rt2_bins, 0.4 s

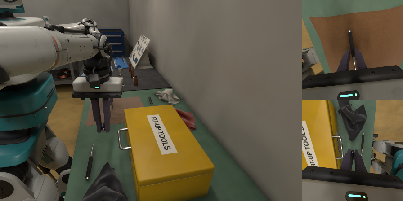R 340 -219 167, 0 0 -100, -98 18 0, 15. L 353 192 17, 0 0 -100, 100 0 0, 21. Base. Camera 373 -701 511, 22 86 -46, 97 -23 3

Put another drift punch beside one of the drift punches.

0 128 145 123 129 128 135 255 128 129 144 128 128 128 208 128 128 128
